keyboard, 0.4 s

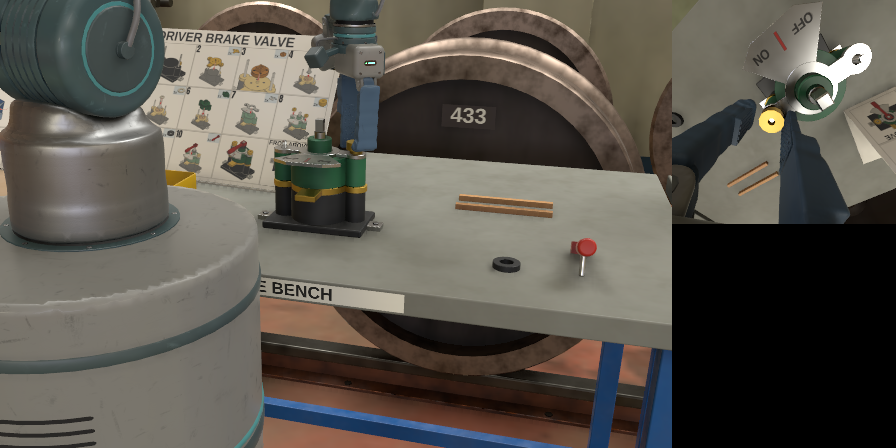R 28 264 1132, 0 100 0, -37 0 93, 36. Camera 1251, 0 33 94, 100 -1 0

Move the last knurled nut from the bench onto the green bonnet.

> a3 r55 w1
